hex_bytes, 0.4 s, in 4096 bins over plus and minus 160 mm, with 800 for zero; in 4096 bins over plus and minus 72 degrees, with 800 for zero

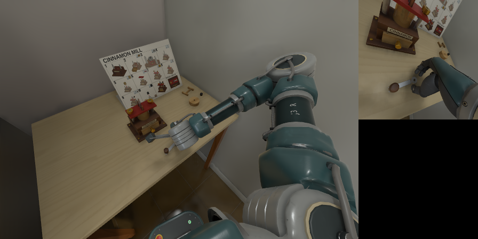R -15 524 314, 1 100 0, -12 0 99, 33, tips 15 23 125, 24 72 125, 6 72 125, -10 40 66, -22 39 59. Base. Camera 554, 0 77 64, 100 0 0

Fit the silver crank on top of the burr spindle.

80480588E800800800CBF8028538018007BA8007FF7BC800800800800800800800800800800
